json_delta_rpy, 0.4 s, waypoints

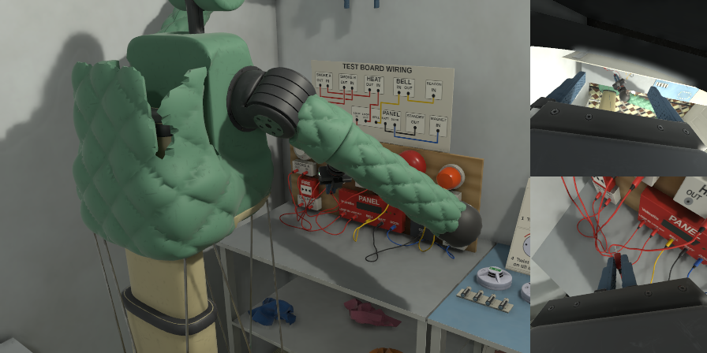R 633 6 201, 37 45 -81, 76 -65 -1, 11. L 882 34 812, 0 0 -100, 0 -100 0, 110. Camera -861 -1030 921, 70 63 -34, 65 -76 -6

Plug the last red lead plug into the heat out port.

{"right": {"position": {"x": 59.3, "y": -17.7, "z": -9.2}, "rotation": {"roll": -0.5, "pitch": -0.1, "yaw": -34.5}, "grip": 0.00}, "left": {"position": {"x": 0.1, "y": 0.2, "z": 0.0}}}
